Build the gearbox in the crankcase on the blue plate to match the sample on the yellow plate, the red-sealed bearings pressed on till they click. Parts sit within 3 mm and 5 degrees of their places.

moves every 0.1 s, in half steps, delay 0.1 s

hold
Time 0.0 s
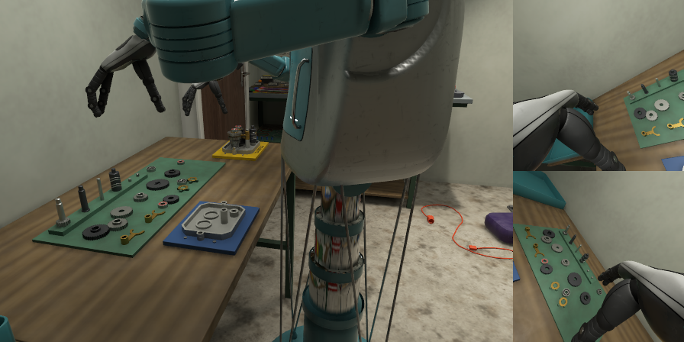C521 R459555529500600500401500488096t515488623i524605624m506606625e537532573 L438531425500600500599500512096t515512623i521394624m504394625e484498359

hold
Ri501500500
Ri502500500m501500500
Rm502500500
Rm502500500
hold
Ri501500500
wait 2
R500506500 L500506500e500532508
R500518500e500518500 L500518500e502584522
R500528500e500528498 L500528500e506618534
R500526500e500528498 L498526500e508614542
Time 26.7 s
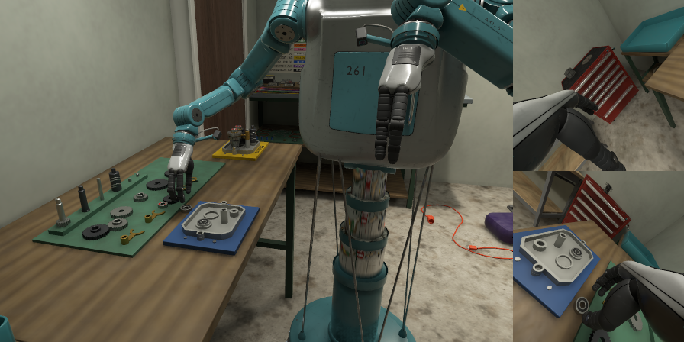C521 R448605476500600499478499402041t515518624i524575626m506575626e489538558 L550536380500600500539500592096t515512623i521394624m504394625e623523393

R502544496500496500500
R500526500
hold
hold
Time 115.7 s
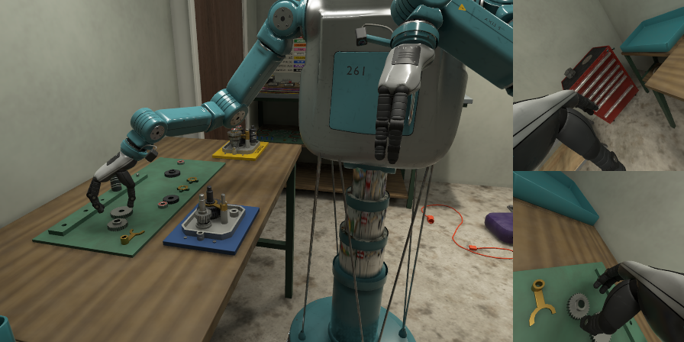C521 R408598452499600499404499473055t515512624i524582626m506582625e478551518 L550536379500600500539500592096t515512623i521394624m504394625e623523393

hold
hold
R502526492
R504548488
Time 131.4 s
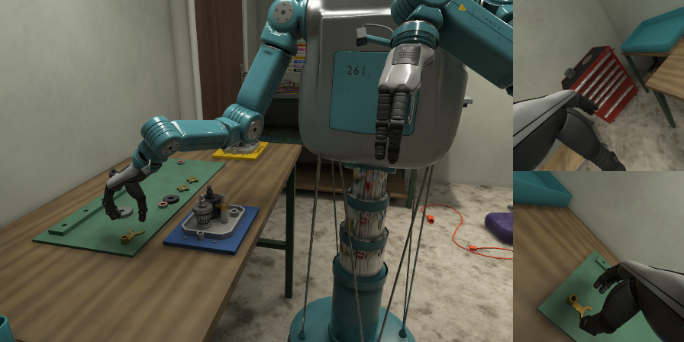C521 R422598437499600501403499525055t515511625i524582625m507582626e489556491 L550536379500600500539500592096t515512623i521394624m504394625e623523393

hold
hold
R496516486t500506500i500494500m500494500
R494530472t500512500i500489500m500488500
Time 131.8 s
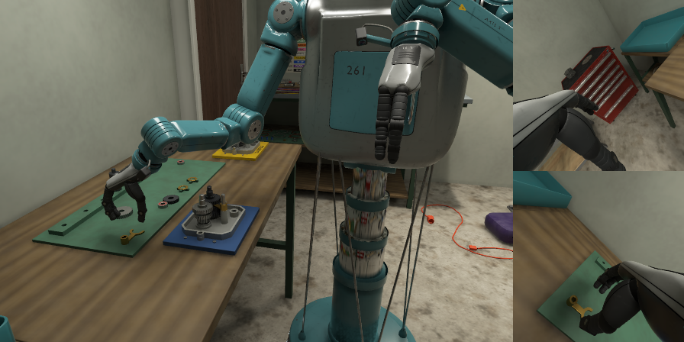C521 R422598437499600500403498525055t515511625i524582625m507581626e489556490 L550536380500600500539500592096t515512623i521394624m504394625e623523393

R492538468t500512500i500488500m500487500
R494536476t500510500i500495500m500494500
R498534486t500504500i500496500m500497500
R500530494t500499500i500499500
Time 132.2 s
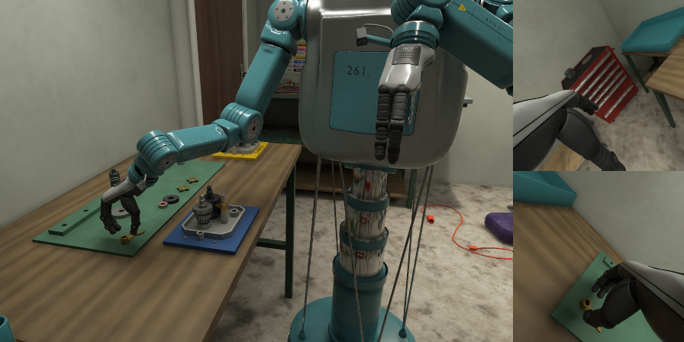C521 R421605432499600501403499525030t515525625i524570625m507569626e489554485 L550536379500600500539500592096t515512623i521394624m504394625e623523393

R500520500t500506498i499495499m500495498
Rt500502500i500498500m500499500
Rt500506499i500498500m500497499
Rt500498501i500501501m500502501
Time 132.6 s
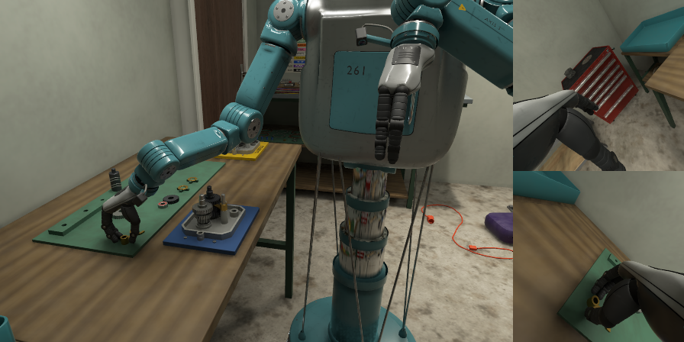C521 R421609431499600501403499525024t515528624i524567625m507566625e489554484 L550536380500600500539500592096t515512623i521394624m504394625e623523393

Ri500501500
Rt500503500i500495500m500496500
Rt500505500
Rt500505500i500495500m500494500
Rt500504500i500495500m500495500
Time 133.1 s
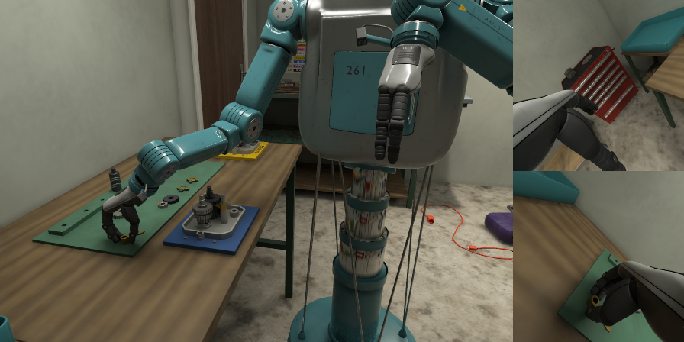C521 R421609431499600500403499525017t515531624i524563625m507562625e489554484 L550536380500600500539500592096t515512623i521394624m504394625e623523393

Rt500504500i500495500m500495500
Rt499500500i500494500m500499500
Rt500504499i499499499m500499499
Rt501508497i499498498m499497498
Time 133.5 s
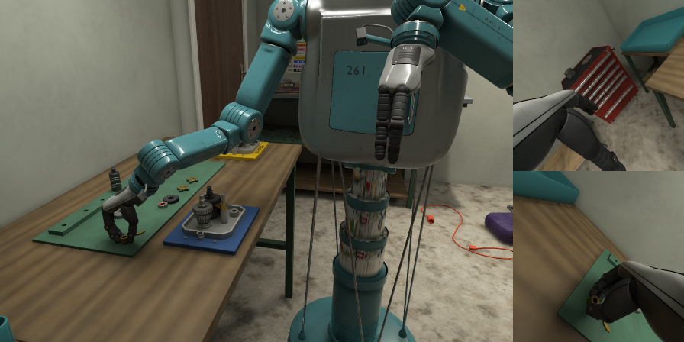C521 R421609431499600500403498525013t515531625i524558626m507559626e489554484 L550536380500600500539500592096t515512623i521394624m504394625e623523393

Rt501509497
Rt501508498i499496499m500496499
R500488500
R500468500
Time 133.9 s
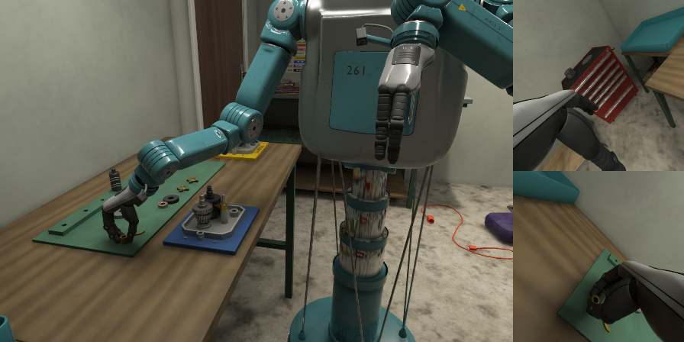C521 R421609431499600500403499525011t515534624i524560625m506559625e489554485 L550536380500600500539500592096t515512623i521394624m504394625e623523393

R504456504500494500500e494504520
R514458512500484500500
R522466520500474500500t500508498
R526472524500466500500t501509497i499495498m500495498
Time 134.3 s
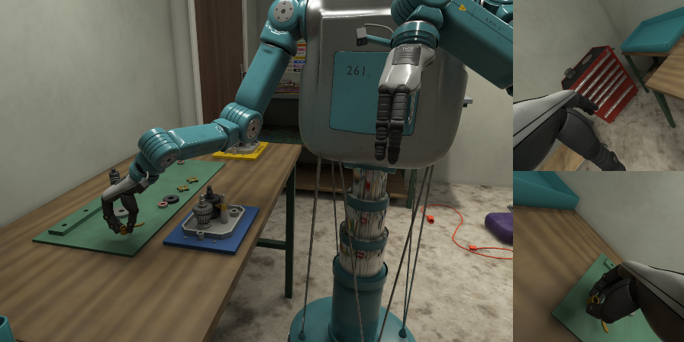C521 R423601433498600500402498517011t515534624i524560626m507559626e489557492 L550536379500600500539500592096t515512623i521394624m504394625e623523393

R530476526500460500500t501510497i499494498
R530478526500460500500
R530478526500460498500
R530480526502460498500
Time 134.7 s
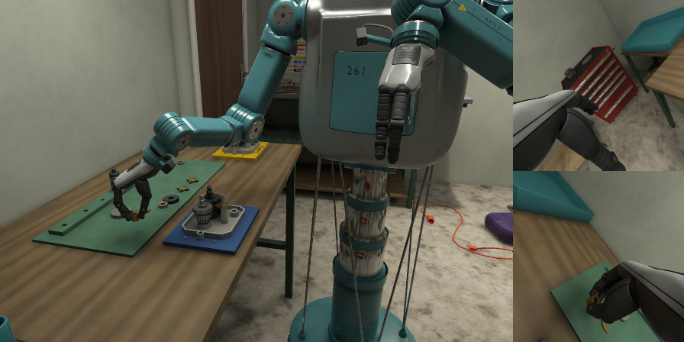C521 R428595438498600500401498490010t515534624i524559625m507559626e490559506 L550536380500600500539500592096t515512623i521394624m504394625e623523393

R528480526502460500500
R528478526500460500500
R530478526500460498500
R530478528500460498500e486478570
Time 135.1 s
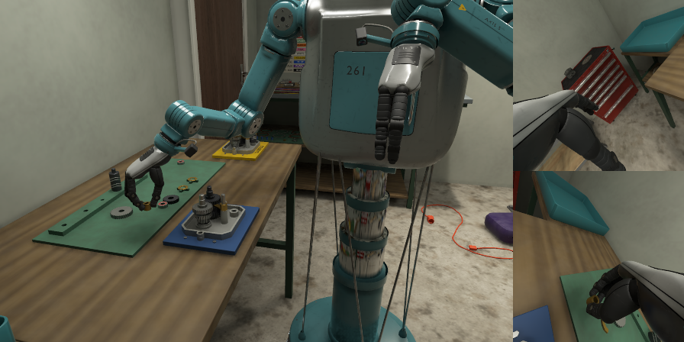C521 R435591444498600500408498461010t515534624i524559625m507559626e489558520 L550536380500600500539500592096t515512623i521394624m504394625e623523393

R530480526500460500500
R530480526500460500500
R532480524500460498500
R534482522500460498500
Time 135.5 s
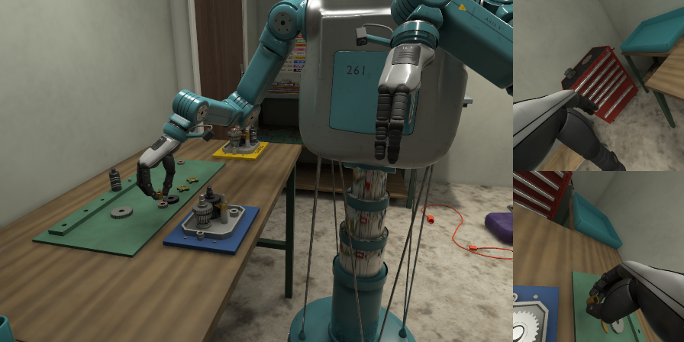C521 R441587449498600499423498437010t515534624i524559625m507559626e486552534 L550536380500600500539500592096t515512623i521394624m504394625e623523393

R538484518500460498500
R540486512500462500500
R542490508500462500500
R544494506500460500500
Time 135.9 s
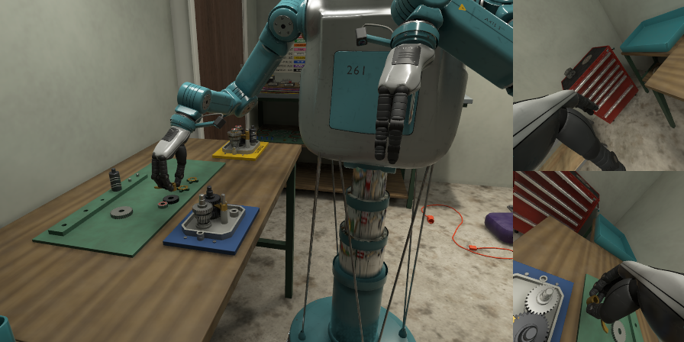C521 R449583452498600499444498417010t515534624i524559625m507559626e484546543 L550536380500600500539500592096t515512623i521394624m504394625e623523393

R544496502500460498500
R544498498500460498500
R546500496500460498500
R546500494500460500500
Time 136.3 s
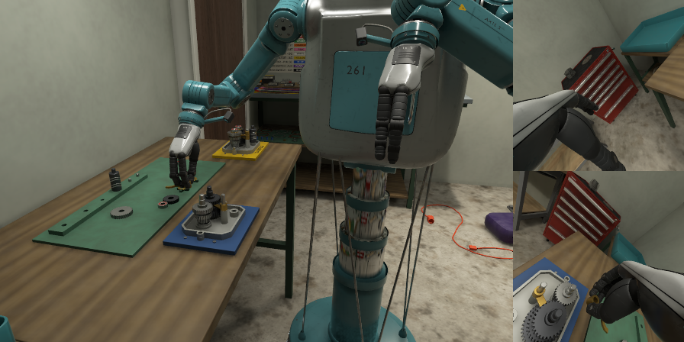C521 R458583453499600499470498405010t515534624i524559625m507559626e480540547 L550536380500600500539500592096t515512623i521394624m504394625e623523393

R544502494500460500500
R544500494500460500500
R544500496500460498500
R544500494500460498500
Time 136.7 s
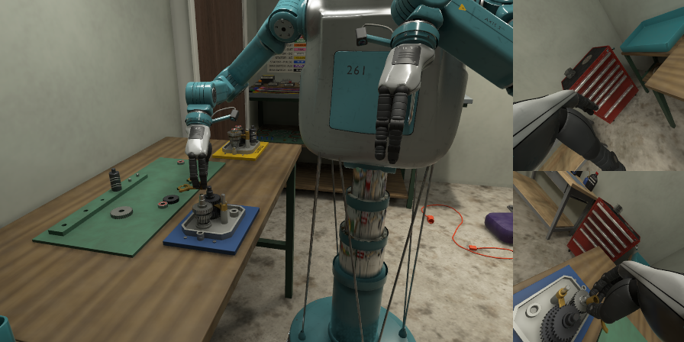C521 R468583451499600498498498400010t515534624i524559625m507559626e475535547 L550536380500600500539500592096t515512623i521394624m504394625e623523393

R544504494500464498500
R542506494500470500500
R532504496500480500500
R516502498
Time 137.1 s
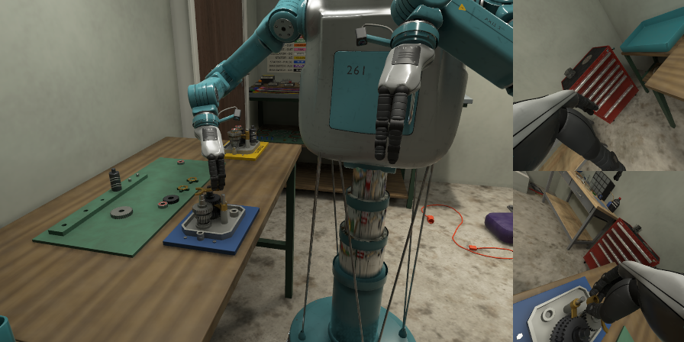C521 R477584450500600499522499403010t515534624i524559625m507559626e471533545 L550536380500600500539500592096t515512623i521394624m504394625e623523393

hold
hold
hold
R500506500498496504500
R500512500496492508500
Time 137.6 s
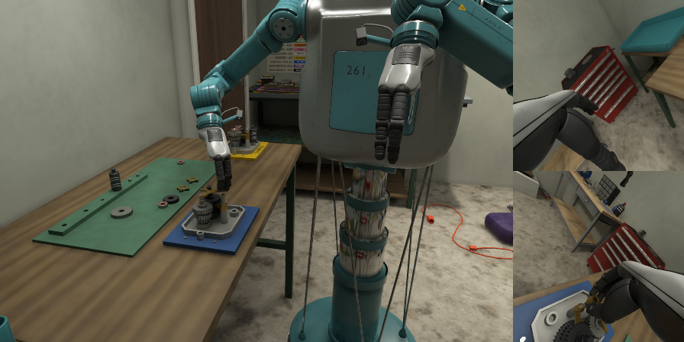C521 R478584450500600498525498403010t515534624i524559625m507559626e471533545 L550536380500600500539500592096t515512623i521394624m504394625e623523393

R500514500498494508500
R500512502
R500512500
R500512500
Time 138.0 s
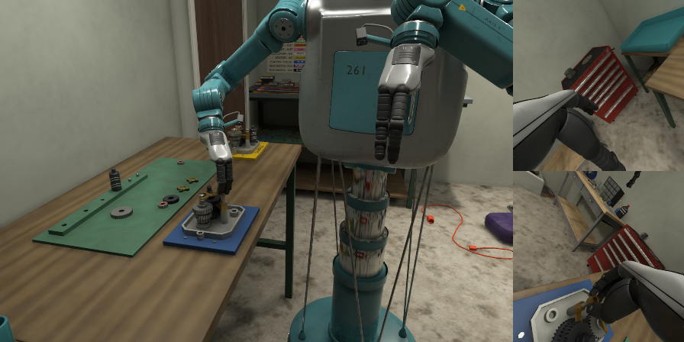C521 R478587450496600497528498404010t515534624i524559625m507559626e472534545 L550536380500600500539500592096t515512623i521394624m504394625e623523393

hold
hold
hold
R500510500
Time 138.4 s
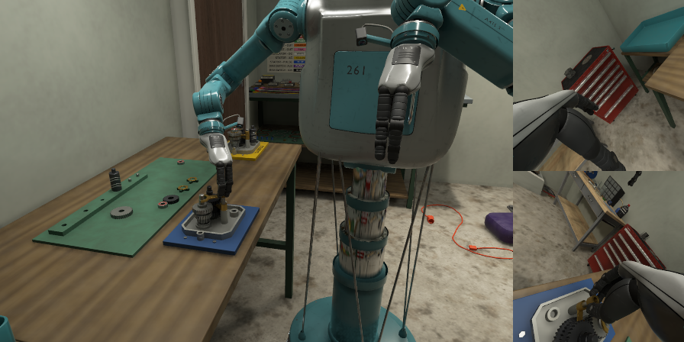C521 R478588450496600497528498404010t515534624i524559625m507559626e472534545 L550536380500600500539500592096t515512623i521394624m504394625e623523393

R500520500500498500500
R500520500i499495498m499495497
R500512500
R500508500
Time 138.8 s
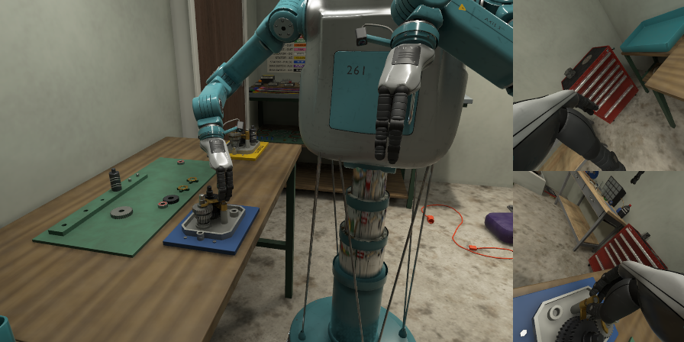C521 R478591450496600497529498404010t515534624i524559625m506558625e473535545 L550536380500600500539500592096t515512623i521394624m504394625e623523393

R500508500
hold
R500504500
hold
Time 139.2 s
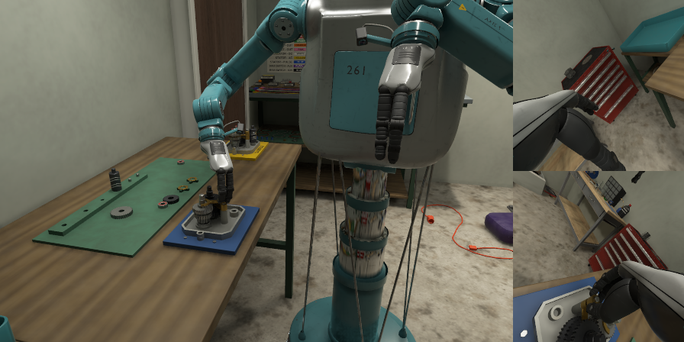C521 R478592450496600497529498404009t516534624i524559625m506557624e473535545 L550536380500600500539500592096t515512623i521394624m504394625e623523393

hold
R500500500
R500496500
R498496500500496500500
R498498500500492500500
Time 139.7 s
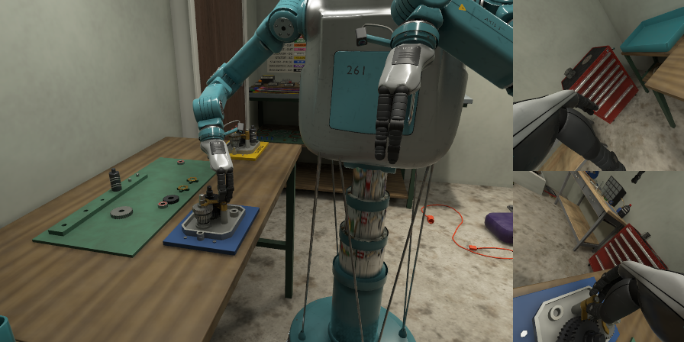C521 R478592450496600497529498404010t516534624i524559625m506557624e473535545 L550536380500600500539500592096t515512623i521394624m504394625e623523393

R500506500
R502510500
R500508502t500510497m500497499
hold
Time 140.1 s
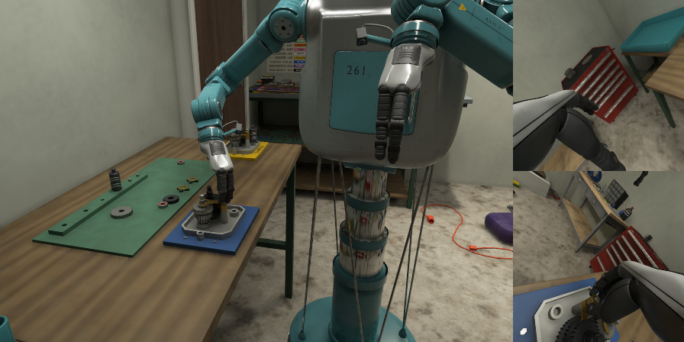C521 R478592450496600497532498405009t515534624i524559625m506557624e472534544 L550536380500600500539500592096t515512623i521394624m504394625e623523393

R500506502
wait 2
R500500500
R500496500
R500496500500508500500
R500500500500514500500
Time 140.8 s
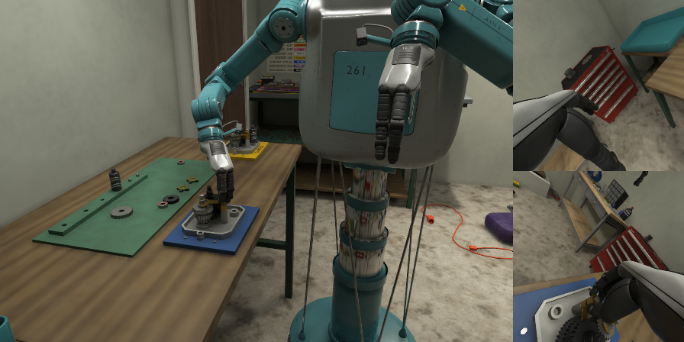C521 R478592450496600497532498405009t515534624i524560625m506558624e472535545 L550536380500600500539500592096t515512623i521394624m504394625e623523393

R500506500
R500510500500504500500
hold
hold
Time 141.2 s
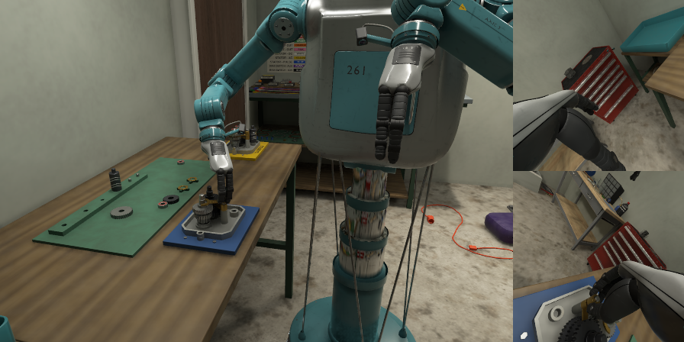C521 R478592450496600497526498403009t515534624i524559625m506557624e474536545 L550536380500600500539500592096t515512623i521394624m504394625e623523393

hold
R500500502
R500496502500498500500
R498498500500488500500
R498500500500480500500
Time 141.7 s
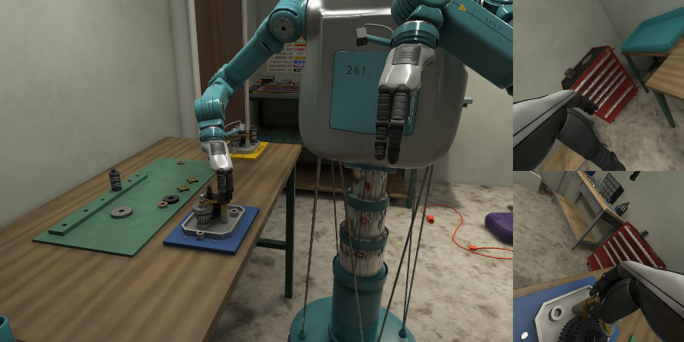C521 R478592450496600497527498404009t514534624i524560625m506558624e473535545 L550536380500600500539500592096t515512623i521394624m504394625e623523393

R500504500500484500500
R500510500
R500510500
hold
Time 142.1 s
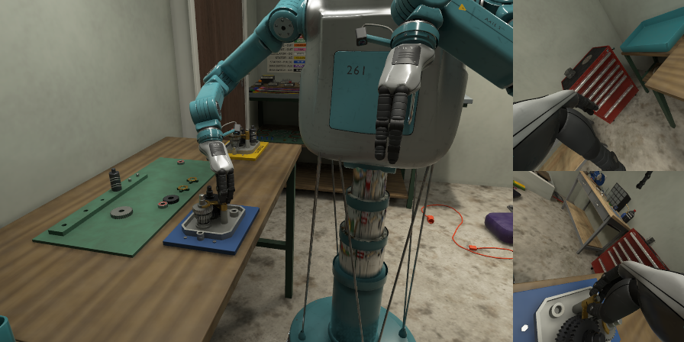C521 R478593450496600496536498407009t515534624i524560625m506558624e471534544 L550536380500600500539500592096t515512623i521394624m504394625e623523393

hold
R500502500t500505499i499497500m500499500
Rt500499500i500499500m500499500
R500502500500498500500i500501500m500501500
R500498500t500499500i500502500m500502500
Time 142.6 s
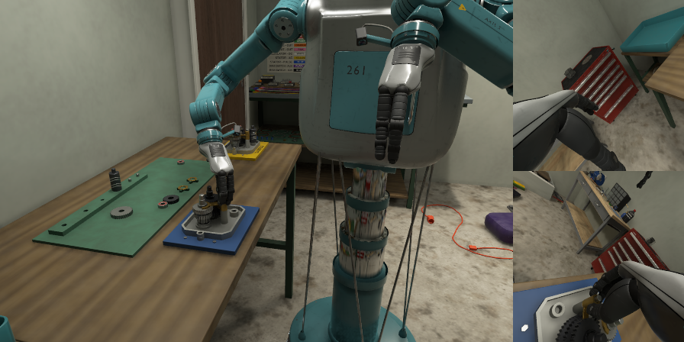C521 R478593450496600496536498407012t514532624i524560625m506558625e471534544 L550536380500600500539500592096t515512623i521394624m504394625e623523393

R500474500t500498500i500503500m500503500
R498452500t500497500i500503500m500503500e490484506
R488450504500508500500t500492500i500508500m500509500
R476462506502518500500t501487500i500513500m500515500
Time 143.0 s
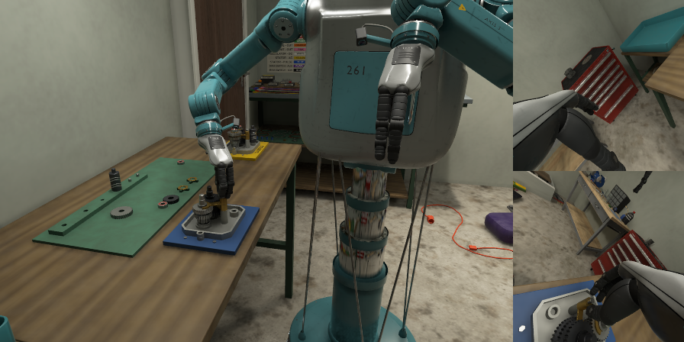C521 R477586450496600496534498406020t514529624i524565625m506563625e469531545 L550536380500600500539500592096t515512623i521394624m504394625e623523393

R466478508500530500500t501485500i500515500m500516500
R458492510500536498500i500510500
R454500512500540498500m500505500
R452500512500540500500
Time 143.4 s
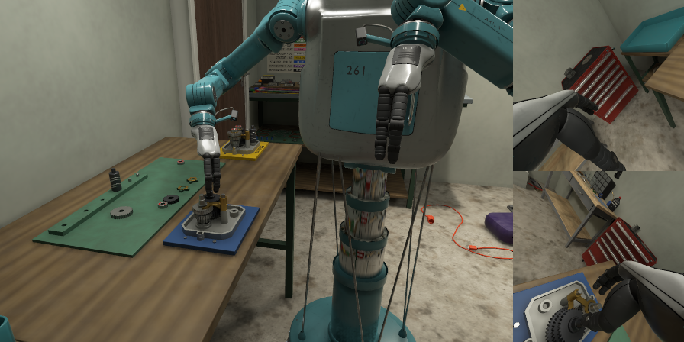C521 R469583452497600498511498401050t515514624i524579626m506579625e473532548 L550536380500600500539500592096t515512623i521394624m504394625e623523393

R452500514500540500500
R452500516500540500500
R454504518500540500500
R458506522502540500500
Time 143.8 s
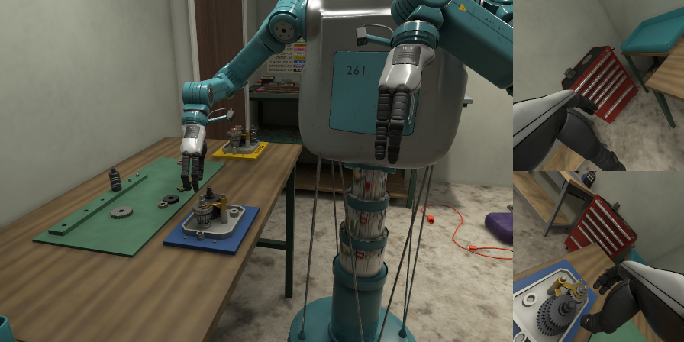C521 R459583456497600498482498402050t515514624i524580626m506579625e479536551 L550536380500600500539500592096t515512623i521394624m504394625e623523393

R462510526500540500500
R466512530500540500500
R470514536500540500500
R472516538500540500500
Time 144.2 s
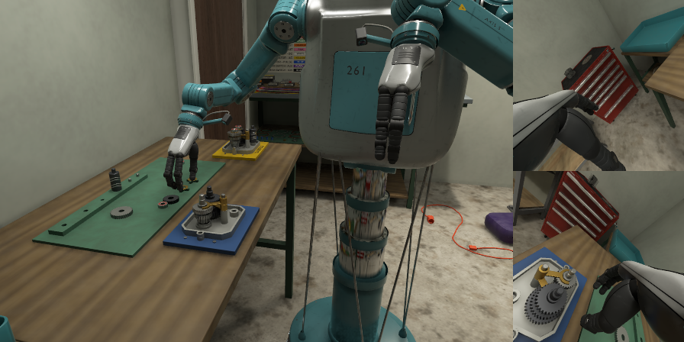C521 R452586462497600499455498411051t515514624i524580626m506579625e487541552 L550536380500600500539500592096t515512623i521394624m504394625e623523393

R474518538500540500500
R476518538500540500500
R476518538500540500500
R478518538500540500500
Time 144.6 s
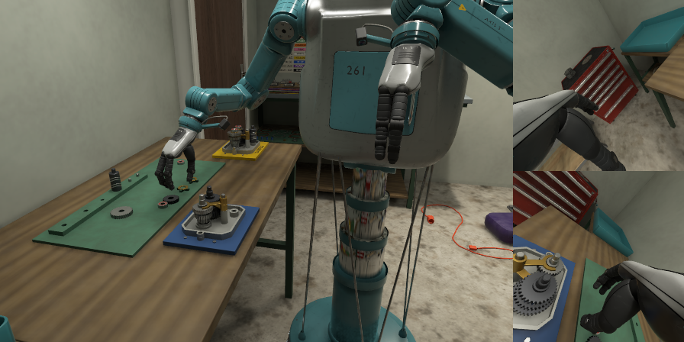C521 R446589470498600500431498428051t515514624i524580626m506579625e496546553 L550536380500600500539500592096t515512623i521394624m504394625e623523393

R478518538500540500500
R476518538500540500500
R476518538500540500500
R476518538500540500500
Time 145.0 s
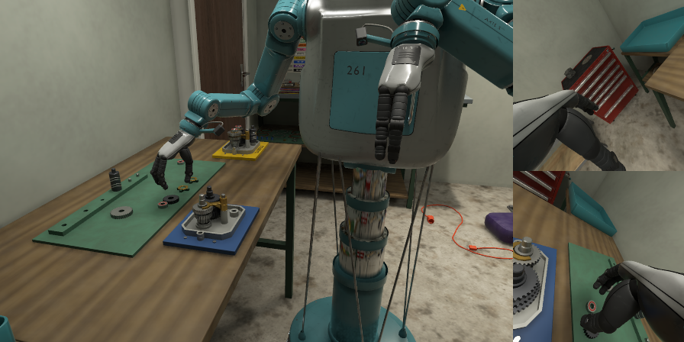C521 R441593478498600500413498450051t515514624i524580626m506579625e504551550 L550536380500600500539500592096t515512623i521394624m504394625e623523393

R476518538500540500500
R476518538500540500500
R478518538500540500500
R480516534498536500500
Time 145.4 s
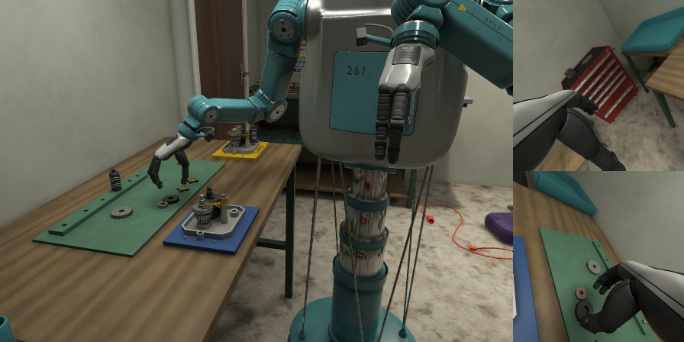C521 R437597485499600500403499474051t515514624i524580626m506579625e509554547 L550536380500600500539500592096t515512623i521394624m504394625e623523393

R488510522500522500500
hold
hold
hold
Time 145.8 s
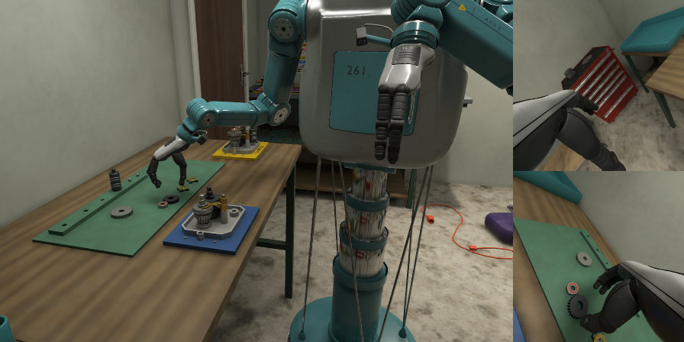C521 R435598489499600500401499487051t515514624i524580626m506579625e511556544 L550536380500600500539500592096t515512623i521394624m504394625e623523393

R500524494
R500548490
R500556490
R500546494
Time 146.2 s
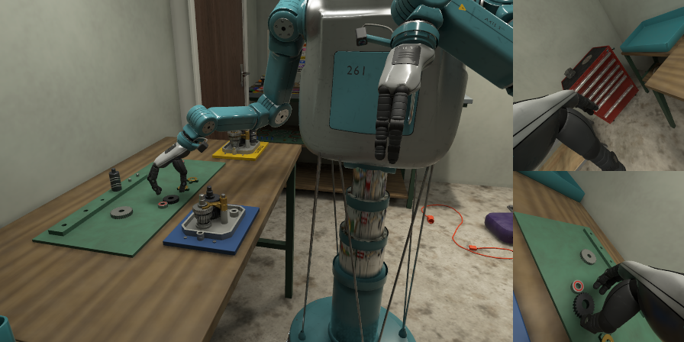C521 R435606487499600500401499487051t515514624i524580626m506579625e513558541 L550536380500600500539500592096t515512623i521394624m504394625e623523393

R500526498
hold
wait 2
Rt500507500i500495500m500496500
hold
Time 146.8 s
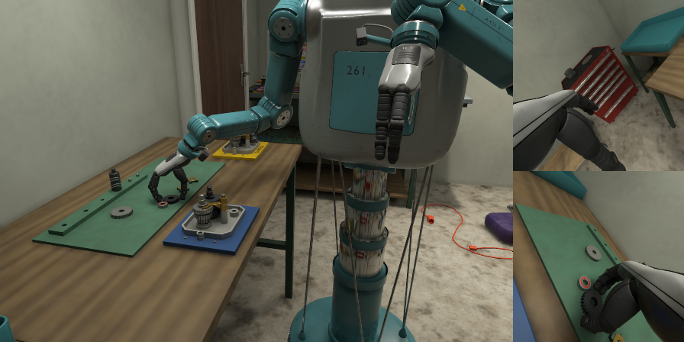C521 R435609487499600500401499487050t515514624i524580626m506579625e513558541 L550536380500600500539500592096t515512623i521394624m504394625e623523393

Ri500494500m500496500
Rt500499500i500494500m500496501
Ri500499500m500496501
Rm500495500
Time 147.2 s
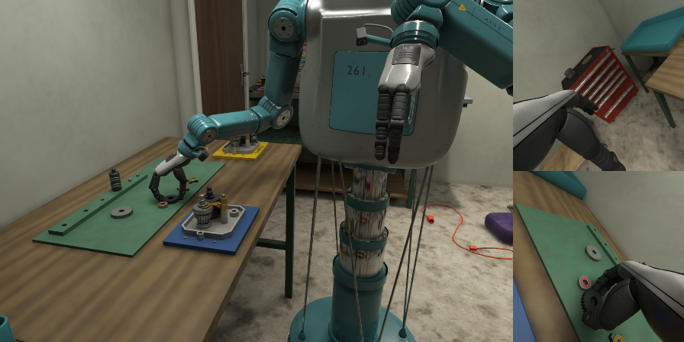C521 R435609487499600500401499487040t515518624i524573626m506574626e513558541 L550536380500600500539500592096t515512623i521394624m504394625e623523393

Rm500494500
Rt500504499i499496499m500498499
Rt500509499i499494499m500498499
Rt500510498
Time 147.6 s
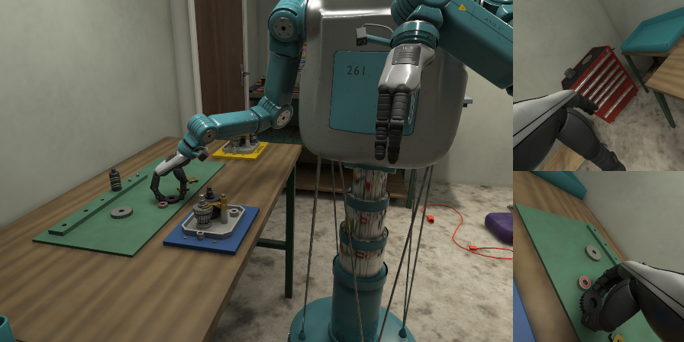C521 R435609487499600500401499487039t515517624i524572625m506571626e513558541 L550536380500600500539500592096t515512623i521394624m504394625e623523393

R500492500t500508499
R500474500m500497499
R504456494t501506500
R514446482
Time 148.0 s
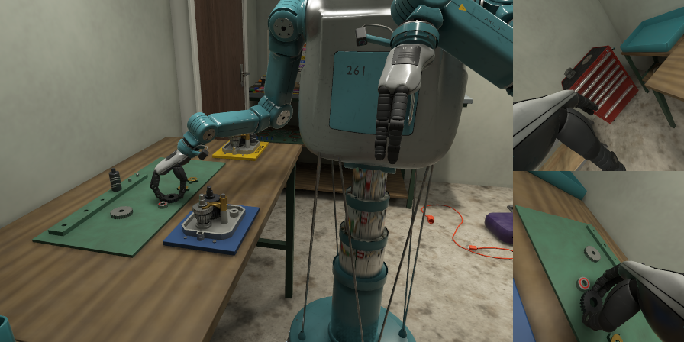C521 R435606487499600500401499487038t515519624i524572625m506572626e513558541 L550536380500600500539500592096t515512623i521394624m504394625e623523393

R526442464
R538440446t500508499
R546438436t500509499m500496499e494514466
R550440434500500500500t500510498i500495499
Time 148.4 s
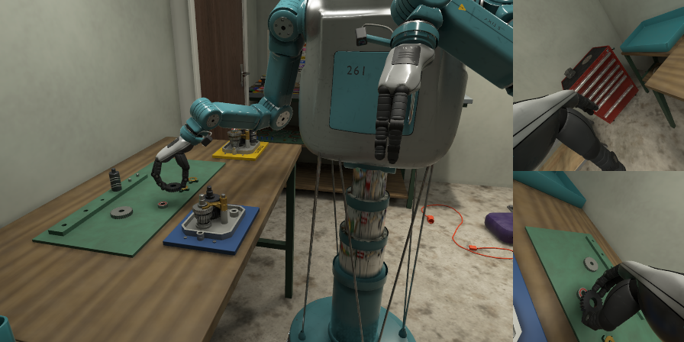C521 R441594479498600500401498487038t515518625i524572625m506572625e512560536 L550536380500600500539500592096t515512623i521394624m504394625e623523393

R556448436e486510466
R568460440e486506474
R574474448t501509499e500508478
R578488456e502506484
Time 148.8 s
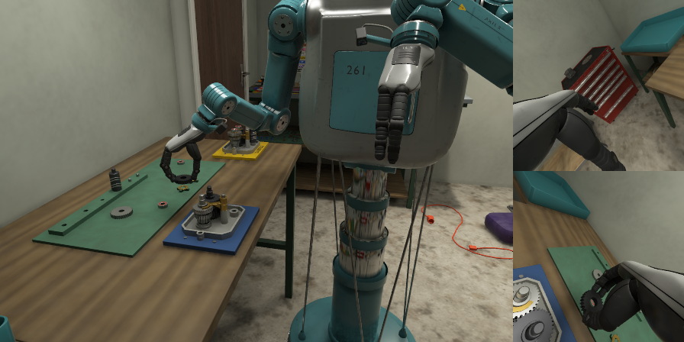C521 R454584466498600500401498487038t515519624i524571625m506572625e511562530 L550536380500600500539500592096t515512623i521394624m504394625e623523393

R572498464e502504492
R558506476e508504494
R536506486
R516504494
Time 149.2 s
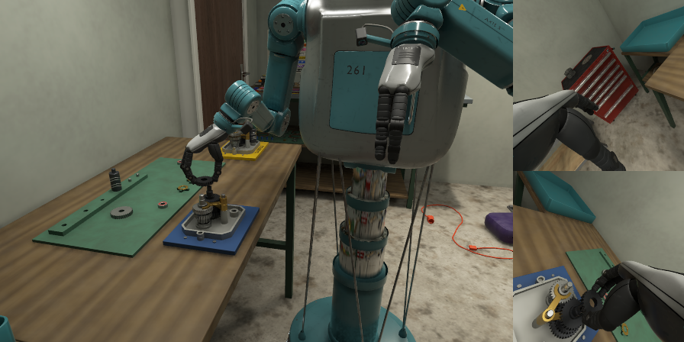C521 R466584460498600500401498487038t515519624i524571625m506572625e512562529 L550536380500600500539500592096t515512623i521394624m504394625e623523393

R504500498
hold
R500500500
hold
R498502500
R498506500
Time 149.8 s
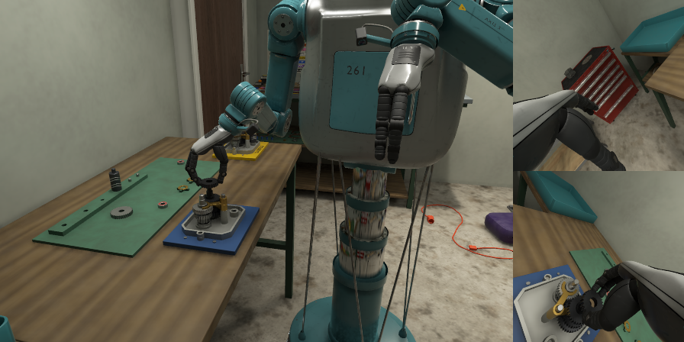C521 R468584459498600500401498487038t515519624i524571625m506572625e513563528 L550536380500600500539500592096t515512623i521394624m504394625e623523393

R498512500
R500516500
R500518500
R500520500
